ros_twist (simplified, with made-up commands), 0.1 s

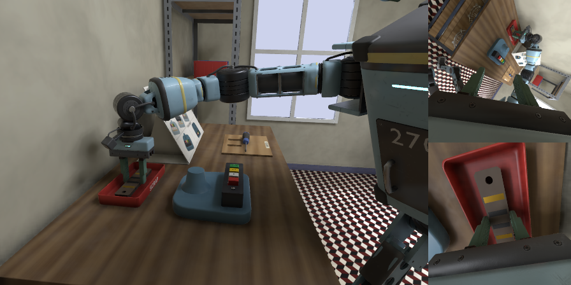R 629 -449 28, -1 1 -100, 87 -49 -1, 39. L 487 145 391, 6 -75 -66, 6 -66 75, 58. Base. Camera 682 260 364, -37 -88 -31, -93 38 2

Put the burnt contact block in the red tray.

right_twist: {linear: {x: 0.000, y: 0.000, z: -0.017}, angular: {x: 0.00, y: 0.00, z: 0.00}}
right_gripper: {position: 0.029}
left_twist: {linear: {x: 0.000, y: 0.000, z: 0.000}, angular: {x: 0.00, y: 0.00, z: 0.00}}
left_gripper: {position: 0.058}
cmd_vel: {linear: {x: 0.000, y: 0.000}, angular: {z: 0.00}}
